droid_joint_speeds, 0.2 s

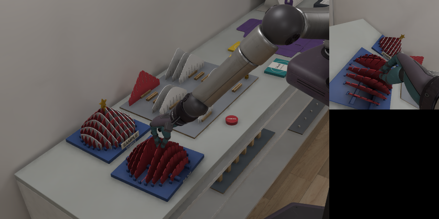R joints -98 73 -32 82 -43 11 111, 292 564 120, 7 7 -99, 91 41 10, 0, tips 15 38 125, 24 51 126, 6 52 125, -10 41 60, -22 40 55. Torso joints 867. Base. Camera -657 1034 997, 73 -38 -57, -51 -86 -7

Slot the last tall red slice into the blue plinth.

[0.00, 0.00, 0.00, 0.00, 0.00, 0.00, 0.00, 1.00, 0.002, -0.032, 0.007, 0.002, 0.017, 0.002, 0.001, 0.011, 0.003, 0.000, 0.000, 0.000, 0.000, 0.000, 0.000, 0.000, 0.000, 0.000, 0.00]
